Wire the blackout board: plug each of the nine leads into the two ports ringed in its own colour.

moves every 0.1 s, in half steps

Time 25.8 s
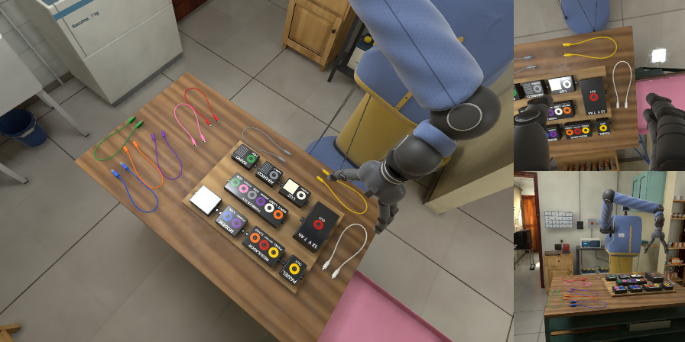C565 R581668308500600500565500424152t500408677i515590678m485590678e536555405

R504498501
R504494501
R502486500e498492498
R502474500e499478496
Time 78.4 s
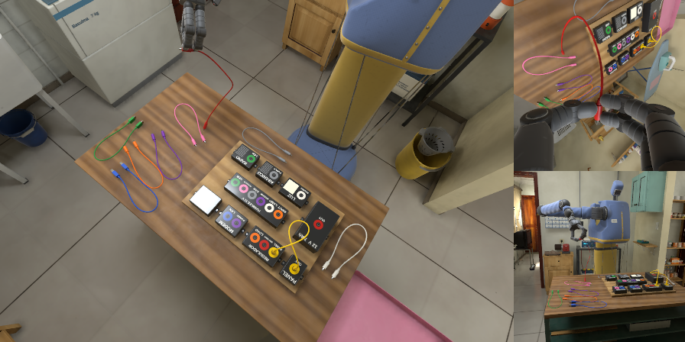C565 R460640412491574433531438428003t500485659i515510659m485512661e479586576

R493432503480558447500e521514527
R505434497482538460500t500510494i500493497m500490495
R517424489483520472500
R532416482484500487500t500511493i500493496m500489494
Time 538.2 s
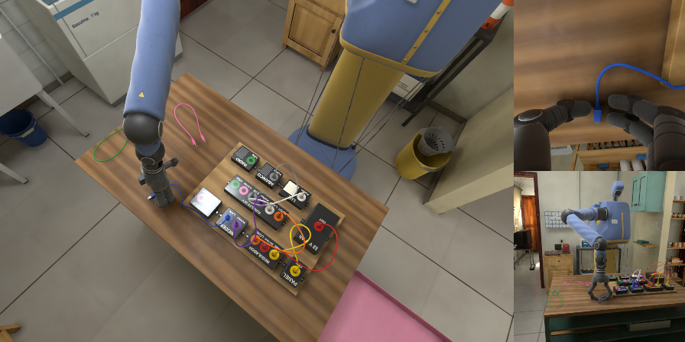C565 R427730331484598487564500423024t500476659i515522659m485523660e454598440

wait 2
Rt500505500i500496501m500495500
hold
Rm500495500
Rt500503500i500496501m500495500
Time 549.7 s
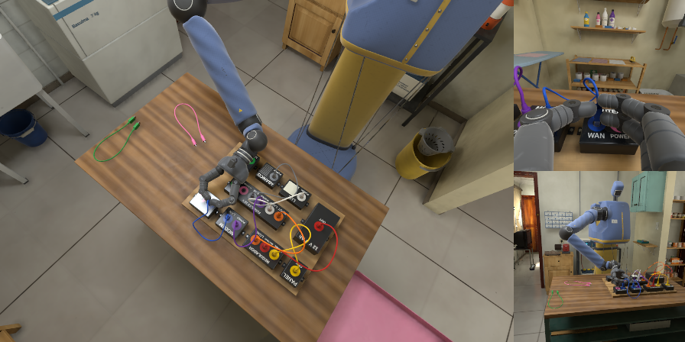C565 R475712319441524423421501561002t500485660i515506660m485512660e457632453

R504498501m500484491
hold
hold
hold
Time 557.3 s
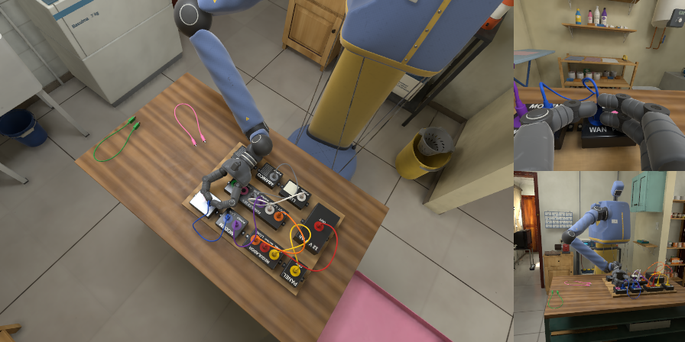C565 R475714319434524428426500568002t500485660i515506661m485512661e461641450

R504504501t500518487i500487491m500486492
R502516500t500507494i500499496m500497496
R502522500t500495499i500512499m500507499
Rt500491500i500516500m500510500
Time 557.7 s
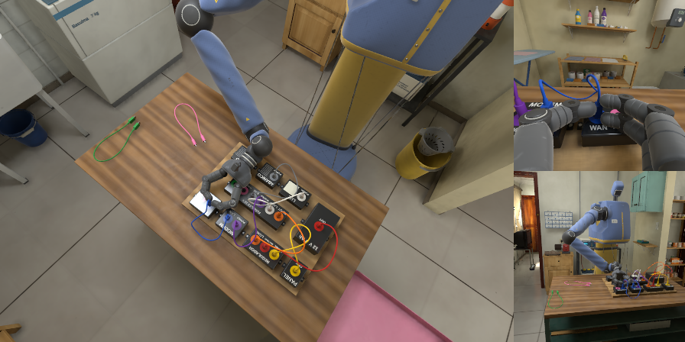C565 R475716319434524428426500568007t500483659i515512659m485513658e461642450

Rt500490500i500516501m500512501
Ri500509501m500512503
Rt500498499i500503500m500513504
Ri500499500m500513505
Rt500501500m500514506
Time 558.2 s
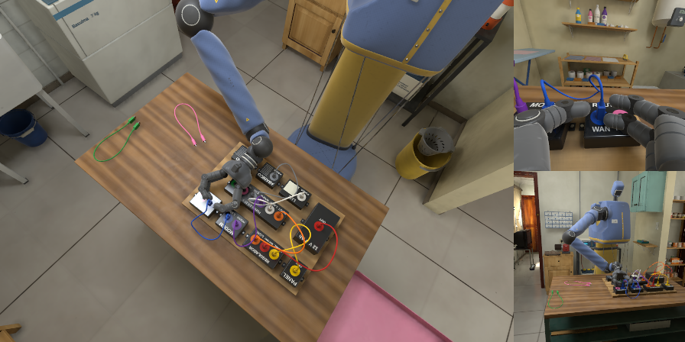C565 R476716319434525429426500568023t500475658i515523660m485518656e461642449

Rm500514506
Rm500514507
Rm500514507
R499512506m500514508
R501512506m500515508
R505512513m500515508
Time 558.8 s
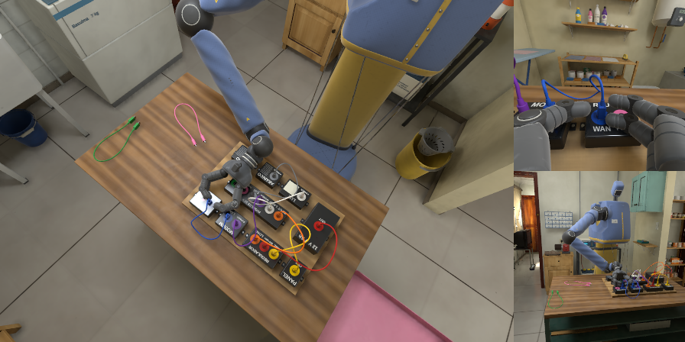C565 R476716319434525429426500568024t500476659i515523660m485521658e461642450

R513512525m500515508
R523508537e504532529
R531498549500498500500e506546552
R531472547505492505500m500507502e499538577
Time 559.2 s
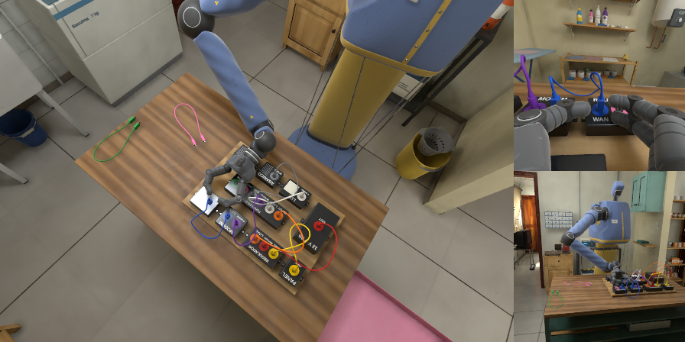C565 R480715325435525428426499567029t500476659i515523660m485532665e462647455

R524436533511482515500m500502500e479492582
R514410523522470533500m500492496e462440576
R504406519534460554500m500489495e452404576
R497428526544456566500e452392586
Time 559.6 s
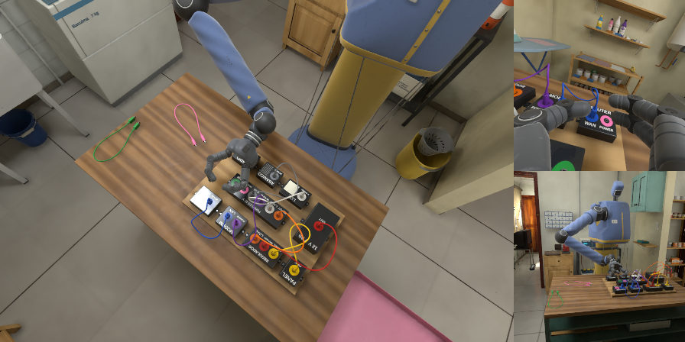C565 R482702330442524422418478553028t500476659i515522660m485530664e456638470

R492460539550454567500m500494498e460394596
R487482553551454570500m500497499e468400606
R486492560552454568500e478408610
R485498562550454567500e486416609
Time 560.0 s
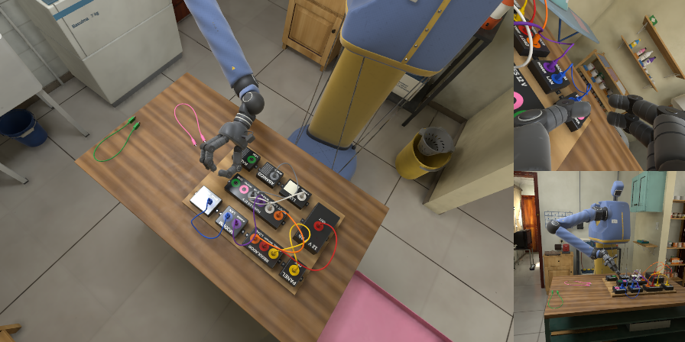C565 R480694339457529414437423505024t500476659i515522660m485523661e449619489

R483498562548454565500
R483498562546452563500
R483498562543452558500
R483498562543452558500
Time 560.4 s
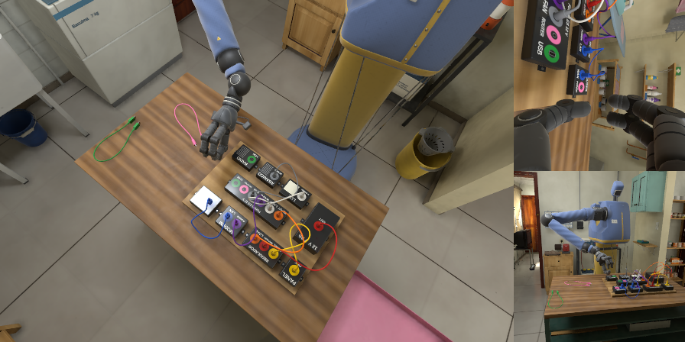C565 R476695352470541414483409463024t500476659i515522660m485523660e449606510

R483498562542452555500
R481498562540450553500
R483498562539450551500
R483498562537450546500
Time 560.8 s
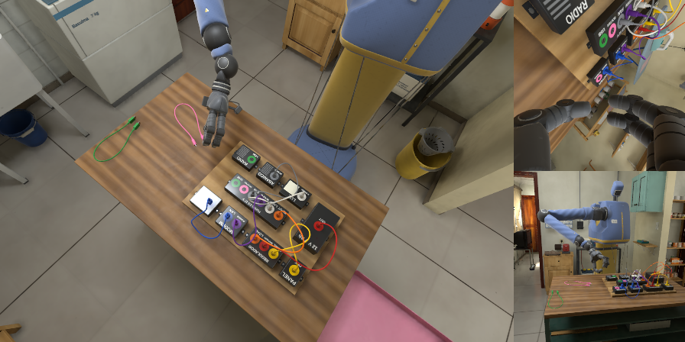C565 R473695364481554418534426442024t500476659i515522660m485523660e453598527

R483498562538448544500
R481496562538446543500
R483498562539446541500
R485502554539442539500
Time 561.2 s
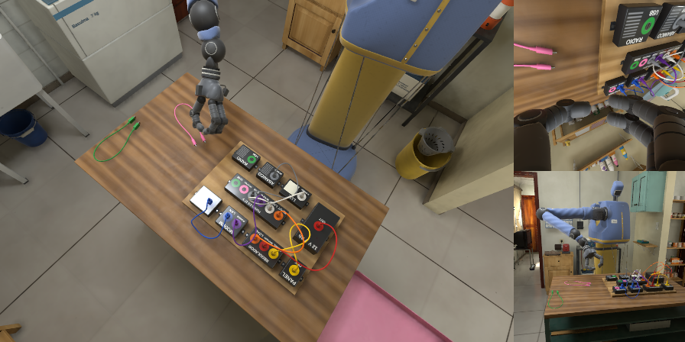C565 R469695376489568427570454446024t500476659i515522660m485523660e456593538

R489512543540440535500
R492532527547436530500
R497556516554432527500e461504390
R499572506558434524500
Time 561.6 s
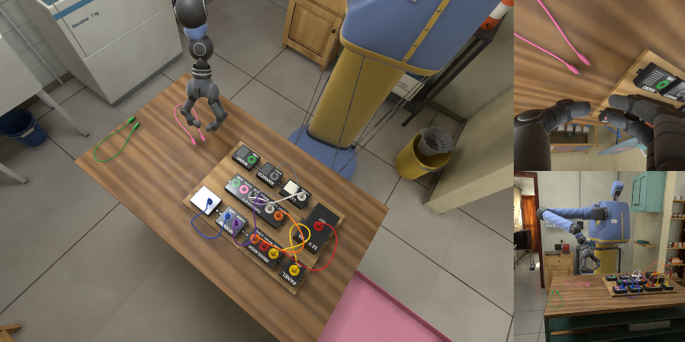C565 R467703384500587451597489481024t500476659i515522660m485523660e453594529

R499582504559438520500
R502578500552452515500e472522345
R504554503533472507500e488528400
R505530505518488504500e495518444
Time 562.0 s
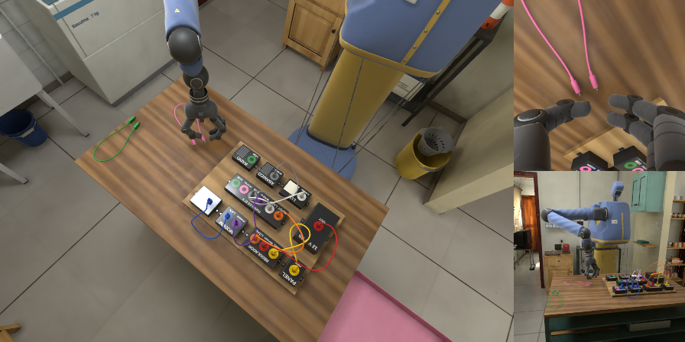C565 R467719385503598483599499514024t500476659i515522660m485523660e447597501

R503510507
hold
R502498500502500500500
hold
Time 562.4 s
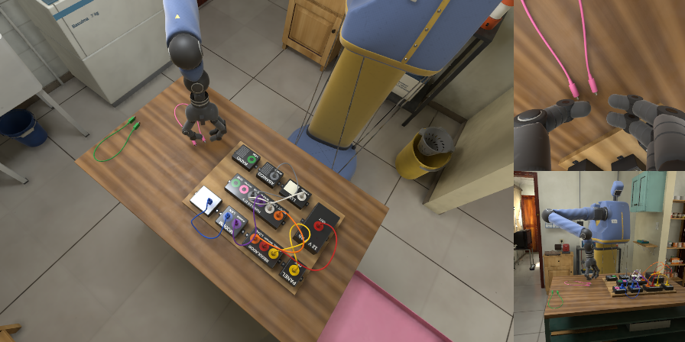C565 R467720386503599486599500516024t500476659i515522660m485523660e447597498

hold
hold
R498504508500498502500
R493510515
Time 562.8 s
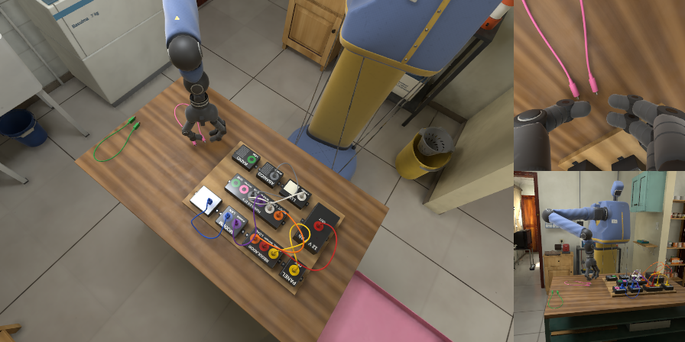C565 R467721386502599486599500516024t500476659i515522660m485523660e447598498

R487514524500498500500
R482514529498496500500
R485514525
R490514518
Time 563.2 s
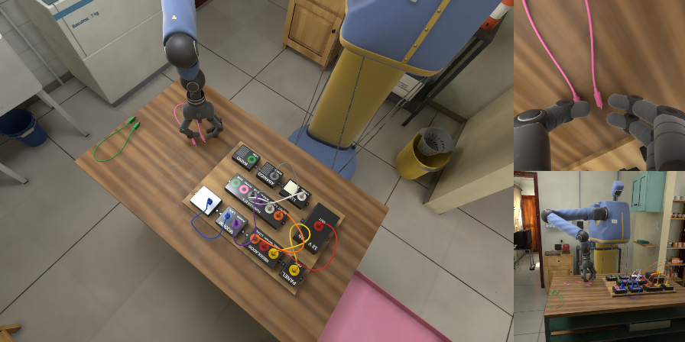C565 R463724390503599485598500518024t500476659i515522660m485523660e447598503

R496516509
R501518504
R502516500
R502512500
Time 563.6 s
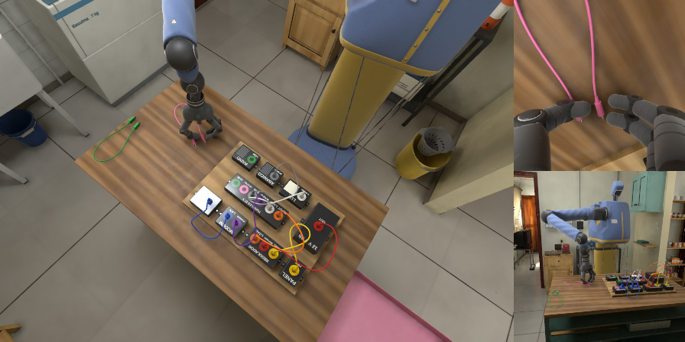C565 R462729392503599485598500518024t500476659i515522660m485523660e447599503

R502508500
R504506501
R502504500500498500500
hold
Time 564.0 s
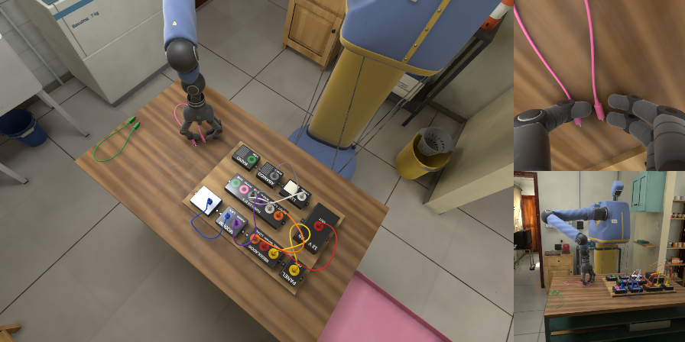C565 R462730392502599485598501519023t500476658i515522659m485523660e447600503

hold
hold
Rt500504501i500496501m500495500
hold
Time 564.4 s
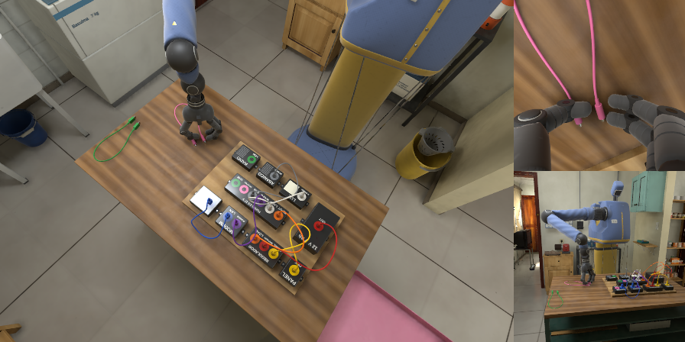C565 R462730392502599485598501519022t500477658i515522659m485522660e447600503

Ri500496501m500495500
R504500501t500503500i500496501m500494500
Rt500503500i500496501m500495500
Rt500503500i500496501m500494500
